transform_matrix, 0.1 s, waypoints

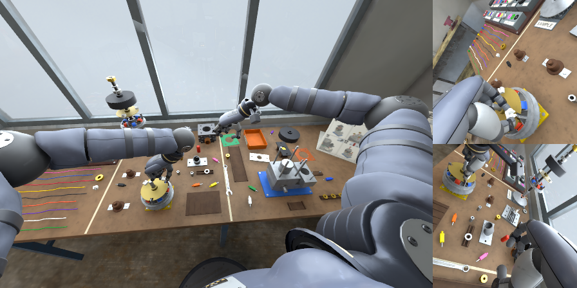R 520 -259 972, 0 0 -100, 56 83 0, 20, tips 17 22 106, 17 72 108, 6 43 74, -10 40 66, -21 39 60. L 485 31 902, -15 9 -98, -51 -86 0, 5, tips 16 -32 124, 16 -59 125, 7 -45 63, -10 -43 56, -22 -42 51. Base. Head -24 45. Camera 125 -33 1388, 65 -29 -71, -41 -91 0
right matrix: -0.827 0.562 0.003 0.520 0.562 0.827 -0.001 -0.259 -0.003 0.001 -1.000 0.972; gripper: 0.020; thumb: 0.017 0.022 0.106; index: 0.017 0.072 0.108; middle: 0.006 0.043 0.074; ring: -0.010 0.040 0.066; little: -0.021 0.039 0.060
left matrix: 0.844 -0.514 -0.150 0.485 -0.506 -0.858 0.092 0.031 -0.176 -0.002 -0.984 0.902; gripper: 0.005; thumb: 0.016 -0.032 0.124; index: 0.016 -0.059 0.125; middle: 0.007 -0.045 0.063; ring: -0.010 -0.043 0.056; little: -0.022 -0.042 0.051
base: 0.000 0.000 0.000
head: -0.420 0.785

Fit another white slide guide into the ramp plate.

right matrix: -0.827 0.562 0.003 0.520 0.562 0.827 -0.001 -0.259 -0.003 0.001 -1.000 0.973; gripper: 0.021; thumb: 0.017 0.021 0.107; index: 0.016 0.072 0.108; ring: -0.010 0.040 0.064; little: -0.021 0.039 0.058
left matrix: 0.700 -0.704 -0.119 0.485 -0.694 -0.710 0.117 0.031 -0.167 0.001 -0.986 0.900; gripper: 0.000; thumb: 0.017 -0.043 0.121; index: 0.018 -0.048 0.122; middle: 0.007 -0.045 0.062; ring: -0.011 -0.043 0.056; little: -0.021 -0.041 0.052
head: -0.414 0.786
